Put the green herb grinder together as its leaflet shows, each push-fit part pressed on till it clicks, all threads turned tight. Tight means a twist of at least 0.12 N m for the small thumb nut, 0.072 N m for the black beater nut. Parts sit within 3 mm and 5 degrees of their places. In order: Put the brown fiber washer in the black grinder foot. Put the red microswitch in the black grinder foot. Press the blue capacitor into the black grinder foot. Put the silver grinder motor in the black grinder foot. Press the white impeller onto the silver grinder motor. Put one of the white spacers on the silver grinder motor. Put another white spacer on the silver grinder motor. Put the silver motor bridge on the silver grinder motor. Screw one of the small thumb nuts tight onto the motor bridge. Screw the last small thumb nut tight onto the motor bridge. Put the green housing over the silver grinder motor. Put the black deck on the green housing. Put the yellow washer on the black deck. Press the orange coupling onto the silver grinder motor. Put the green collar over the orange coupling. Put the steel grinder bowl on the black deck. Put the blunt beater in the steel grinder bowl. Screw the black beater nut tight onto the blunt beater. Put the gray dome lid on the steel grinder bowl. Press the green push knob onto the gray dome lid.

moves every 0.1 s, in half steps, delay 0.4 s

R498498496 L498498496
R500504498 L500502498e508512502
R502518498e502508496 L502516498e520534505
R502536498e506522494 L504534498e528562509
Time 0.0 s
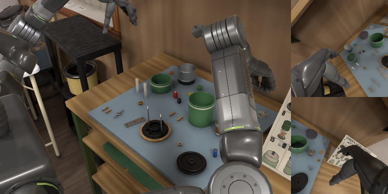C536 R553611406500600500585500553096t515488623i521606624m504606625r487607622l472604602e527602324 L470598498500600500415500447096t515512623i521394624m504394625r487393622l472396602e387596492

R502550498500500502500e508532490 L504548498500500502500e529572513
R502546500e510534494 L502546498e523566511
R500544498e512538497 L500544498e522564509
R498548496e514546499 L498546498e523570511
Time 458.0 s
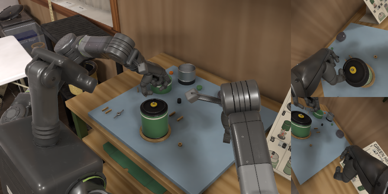C536 R544637398499600500534501594016t517525606i517569608m506544574r490540566l479539559e535627307 L499645465499600500413499451014t517473607i517433608m507456574r490460566l478461560e420621502

L523520611502494500500
L523524611502494500500
L523526611500494498500
L521526611500492498500
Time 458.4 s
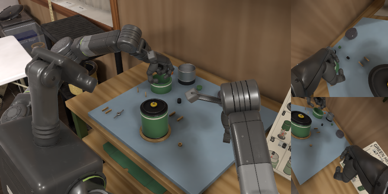C536 R544637398499600500534501594016t517525606i517569608m506544574r490540566l479539559e534627307 L503648485500600499416499446014t517473607i517433608m507456574r490460566l478461560e415625504

L521528609502492498500e514512499
L523530609502494498500
L523534607502494498500
L523538603500492498500
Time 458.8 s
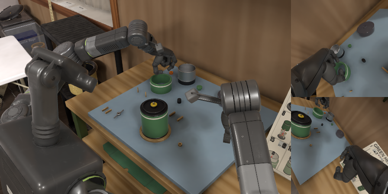C536 R544637398499600500534501594016t517525606i517569608m506544574r490540566l479539559e534627307 L509654511499600499418499442014t517473607i517433608m507456574r490460566l478461560e414631506

L521538593500490498500
L518538579502490498500
L511540555502492500500
L507542530502494500500
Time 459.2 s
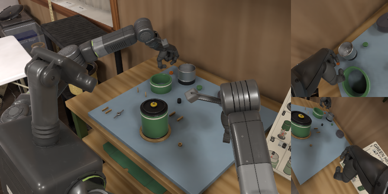C536 R544637398499600500534501594016t517525606i517569608m506544574r490540566l479539559e534627307 L513661530499600500421499439014t517473607i517433608m507456574r490460566l478461560e418633505

L503540512
L500532502500498498500
L498520498
L498506498
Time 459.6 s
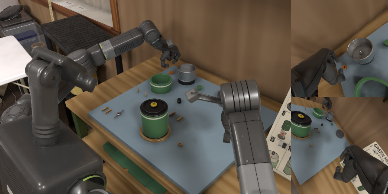C536 R544637398499600500534501594016t517525606i517569608m506544574r490540566l479539559e534627307 L517670546499600499425499434014t517473607i517433608m507456574r490460566l478461560e426638502

hold
hold
hold
hold
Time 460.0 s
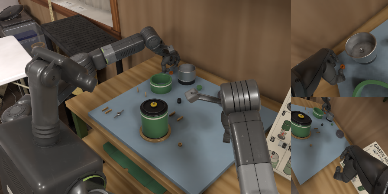C536 R544637398499600500534501594016t517525606i517569608m506544574r490540566l479539559e534627307 L517675546500600500426500433014t517473607i517433608m507456574r490460566l478461560e426640503

hold
L496500498
L496502496
L496506496
L498508498
L498510500
L498510500
L496508500
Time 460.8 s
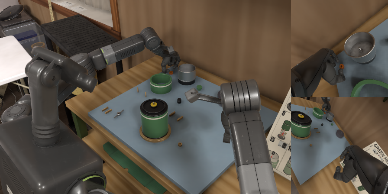C536 R544637398499600500534501594016t517525606i517569608m506544574r490540566l479539559e534627307 L517676545500600499426500433014t517473607i517433608m507456574r490460566l478461560e425641503

L496508500e498498502
L498506500
L498504500
L498502500
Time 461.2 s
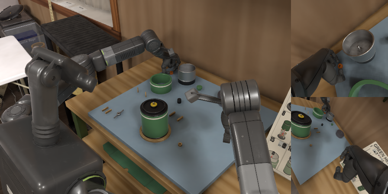C536 R544637398499600500534501594016t517525606i517569608m506544574r490540566l479539559e534627307 L517678545500600499426499433014t517473607i517433608m507456574r490460566l478461560e425642503

hold
L498502500
L498504500
hold
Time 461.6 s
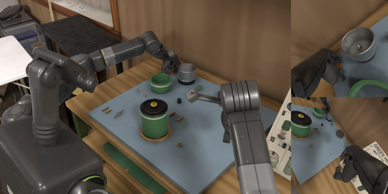C536 R544637398499600500534501594016t517525606i517569608m506544574r490540566l479539559e534627307 L517680545500600500426500433014t517473607i517433608m507456574r490460566l478461560e425642503

L498498500
hold
hold
L496498498
hold
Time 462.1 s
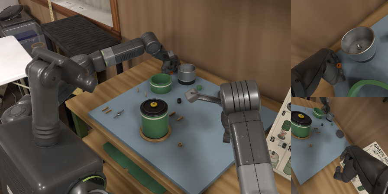C536 R544637398499600500534501594016t517525606i517569608m506544574r490540566l479539559e534627307 L517681546500600500426500433013t517473607i517433607m507456574r490460566l478461560e425642503

hold
Li500501500
Lt500496500i501505500
hold
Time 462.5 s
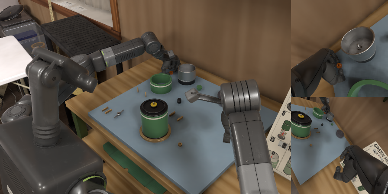C536 R544637398499600500534501594016t517525606i517569608m506544574r490540566l479539559e535627307 L517680546500600500426500433013t517473607i517433608m507456574r490460566l478461560e425642503

Lt500496499i500505500
Li500505500
Lt500498500i500505500
Lt500501499i500501499
Lt501498498i501503498m500500498r500500497l501500498
L498502500t501496497i501504497m500500497
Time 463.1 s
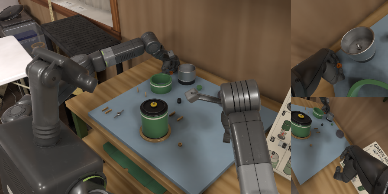C536 R544637398499600500534501594016t517525606i517569608m506544574r490540566l479539559e534627307 L517680545500600500426500433007t517469606i518438608m507456574r490460566l478461560e425642503

L498500500m500500497r500500497l501500497
Lt500495499i501506498m500500497r500500497
Lm500500497r500500497l500500498
Lm500500497r500500497l500500498
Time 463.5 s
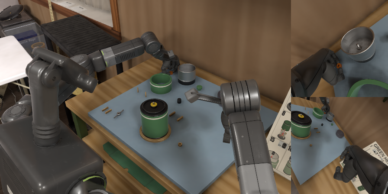C536 R544637398499600500534501594016t517525606i517569608m506544574r490540566l479539559e534627307 L517681545500600499426499433007t518469606i518439607m507456573r490460565l479461559e425642503

Lm500500497r500500497l500499498
hold
Lm500500497r500499497l500499498
hold
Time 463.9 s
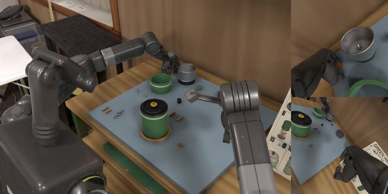C536 R544637398499600500534501594016t517525606i517569608m506544574r490540566l479539559e534627307 L517681546500600500426500433005t518468606i518440607m507456569r490460562l479460556e425642503

hold
L498496500m500499498r499499499l500499498
L498492500
L498486498
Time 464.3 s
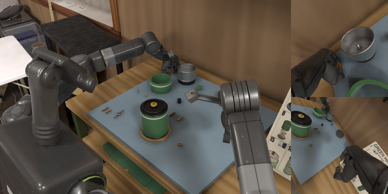C536 R544637398499600500534501594016t517525606i517569608m506544574r490540566l479539559e535627307 L517681546500600500426500433005t518468606i518440608m507456565r490459557l479459553e425642503

L496478498r500498499
L496474498502502500500
L494468494500506500500
L493450476500510500500
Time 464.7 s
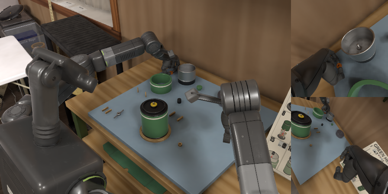C536 R544637398499600500534501594016t517525606i517569608m506544574r490540566l479539559e535627307 L517680546500600499426499433006t518468606i518440608m507455563r490458556l478458551e425642503

L488428453500514500500
L481424431500516500500
L478430415500516500500
L477440407500516500500e468474508
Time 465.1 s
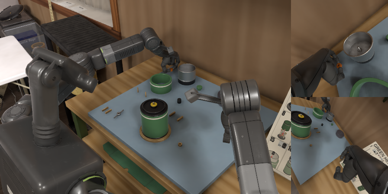C536 R544637398499600500534501594016t517525606i517569608m506544574r490540566l479539559e534627307 L517673544500600500423500436006t518468606i518440608m507455563r490457556l478458551e424639503

L475444401500514500500e472474507
L473452397498512500500e476478505
L475456395498512500500e484480501
L473460395498512502500e488480499
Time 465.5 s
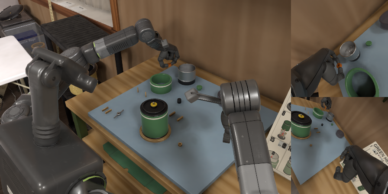C536 R544637398499600500534501594016t517525606i517569608m506544574r490540566l479539559e534627307 L513659528500600501416500445006t518468606i518440608m507455563r490457556l478458551e417634506

L473462393498512502500e498478496
L473468391498512500500e500482496
L475468389500512500500e502480494
L473474391500514500500e512478491
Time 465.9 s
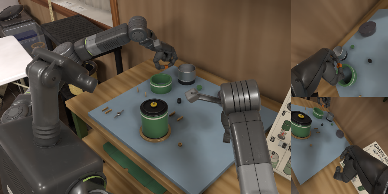C536 R544637398499600500534501594016t517525606i517569608m506544574r490540566l479539559e535627307 L509651509500600501413501451006t518468606i518440608m507455563r490457556l478458551e414630506

L473474391498514502500e515474489
L473480391498514502500
L473482391500514500500
L473488395500514500500
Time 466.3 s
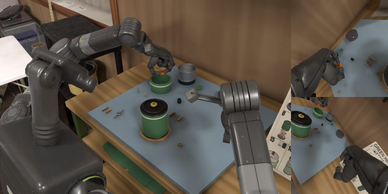C536 R544637398499600500534501594016t517525606i517569608m506544574r490540566l479539559e534627307 L503644484500600501408501460006t518468606i518440608m507455563r490457556l478458551e413625505

L473494401498516500500
L478502419498518500500
L483512439500518500500t499496498i501507496
L490520465500512502500
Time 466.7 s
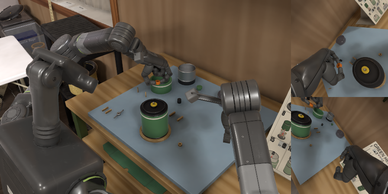C536 R544637398499600500534501594016t517525606i517569608m506544574r490540566l479539559e535627307 L498641462500600501405500469006t518468606i518440608m507455563r490457556l478458551e418620502

L495522486498508500500
L498516498498504500500
hold
hold
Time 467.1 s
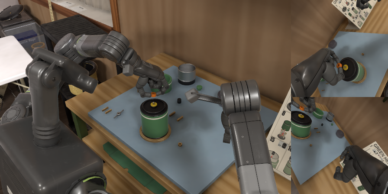C536 R544637398499600500534501594016t517525606i517569608m506544574r490540566l479539559e535627307 L495643450500600501402500479006t518468606i518440608m507455563r490457556l478458551e421619501

hold
L496498500
hold
hold
hold
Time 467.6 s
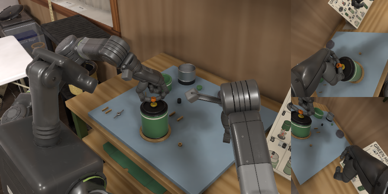C536 R544637398499600500534501594016t517525606i517569608m506544574r490540566l479539559e535627307 L495645449500600500402500482006t517468606i518440608m507455563r490457556l478458551e421622501

L498498500502500498500
L498500500502500494500
L498502500504500490500e488498505
L496504502504500490500
L496502502504500492500
L496504502
L498504500
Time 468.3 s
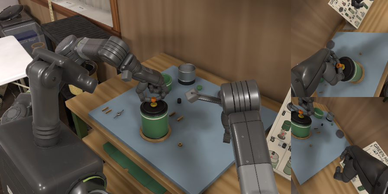C536 R544637398499600500534501594016t517525606i517569608m506544574r490540566l479539559e535627307 L495646449502600501402502482006t517468606i518440608m507455563r490457556l478458551e420622502

L498504500
L498504500
L496504500
L496504500
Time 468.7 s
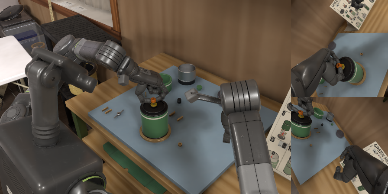C536 R544637398499600500534501594016t517525606i517569608m506544574r490540566l479539559e535627307 L495647449506600504402507482006t517468606i518440608m507455563r490457556l478458551e419622502

L498498500
hold
hold
L496498500
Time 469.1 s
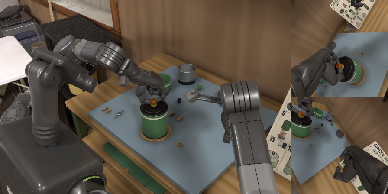C536 R544637398499600500534501594016t517525606i517569608m506544574r490540566l479539559e535627307 L495648449507600504402507482005t517467606i518440608m507455563r490457556l478458551e419622502

hold
hold
Lt501499500i501505497
Lt501500500i501504498m500500501r500501501l500500501
L496500500m500501502r500501502l501501502
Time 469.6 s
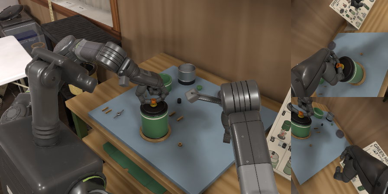C536 R544637398499600500534501594016t517525606i517569608m506544574r490540566l479539559e535627307 L496647449506600504402507482005t517467606i518440608m507455563r490457556l478458551e419622502

Lm500501503r500501502
Lt499500500r500501502l501501502
Lt499499500
Lt500498499i501505498
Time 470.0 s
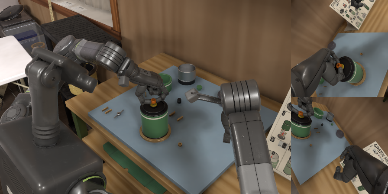C536 R544637398499600500534501594016t517525606i517569608m506544574r490540566l479539559e535627307 L495647449506600504402507482006t518468606i518440607m507455564r490458557l478459552e419622502

L496502500t500497499m500499499r500499499l500499499
Li501506497m500499498r500499498
L496504500t500496499l500499498
Li501507497m500500498r500499498
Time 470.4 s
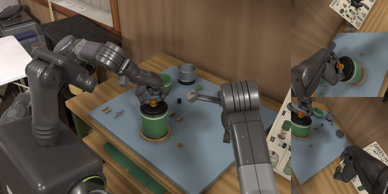C536 R544637398499600500534501594016t517525606i517569608m506544574r490540566l479539559e535627307 L495647449506600504402507482006t518468606i519440607m507456566r490458559l479460553e419622502

L498504500
L498498500
hold
hold
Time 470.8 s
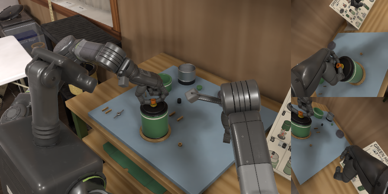C536 R544637398499600500534501594016t517525606i517569608m506544574r490540566l479539559e535627307 L495648449507600504402507482006t517468606i519440607m507455564r490457557l478458551e419622502

hold
hold
hold
hold
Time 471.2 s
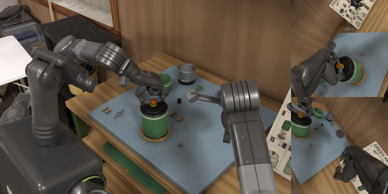C536 R544637398499600500534501594016t517525606i517569608m506544574r490540566l479539559e535627307 L495648449506600504402507482005t517468606i519440608m507455563r490457556l478458551e419622502

Lt501498499i501505497
Li500504498m500500501
L498500500t500499500r499501501l500500501
hold
Lt500498499i501505497
L496500500r500499499
Lt500496498i501506497l500500499
Li501507497m500500499
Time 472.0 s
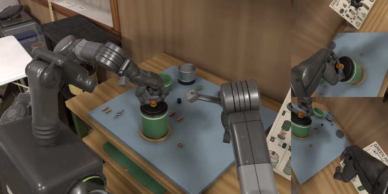C536 R544637398499600500534501594016t517525606i517569608m506544574r490540566l479539559e535627307 L496648449506600504402507482006t518468607i518440607m507455564r490458557l478458552e420622502

L496498502
hold
L498498502
Lt500499500i501505498
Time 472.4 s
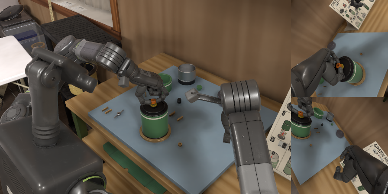C536 R544637398499600500534501594016t517525606i517569608m506544574r490540566l479539559e535627307 L495648449506600504402507482005t518468606i518440607m507455564r490457556l478458551e420622502

Lt500500501i501503498m500500501l501500501
L498500500m500500502r500501502
Lt500499499m500501503l501501502
L498502500i500504498
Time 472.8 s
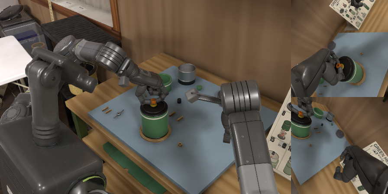C536 R544637398499600500534501594016t517525606i517569608m506544574r490540566l479539559e535627307 L495648449506600504402507482005t518468606i518440608m507455563r490457556l478458551e419622502

L496502500t500497498i500505498m499500500
L496504500m500499498r500499499l500499499
Lt500497499i501506498r500499498
L498504500t500496499i501507497l500499498
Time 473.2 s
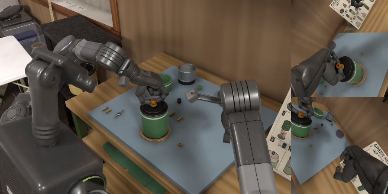C536 R544637398499600500534501594016t517525606i517569608m506544574r490540566l479539559e535627307 L496648449506600504402507482005t518468606i518440607m507456566r490458558l478459553e419622502

Lm500500499
Lr500500499
hold
hold
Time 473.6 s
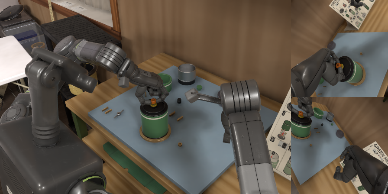C536 R544637398499600500534501594016t517525606i517569608m506544574r490540566l479539559e535627307 L496648449506600504402507482005t518467606i518441607m507455564r490457557l478458552e419623502

L496498502
L496494502
hold
Lt501497498i501504498
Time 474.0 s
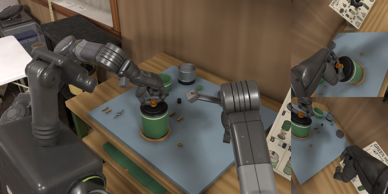C536 R544637398499600500534501594016t517525606i517569608m506544574r490540566l479539559e535627307 L496648449506600504402507482005t518467606i518441606m507455563r490457556l478458551e420623502

Lt500499499i500503499
Lt500500499i500502499m500500501r500500501l501501501
Lm500501502r500501502l501501502
L498498500m500501503r500501502
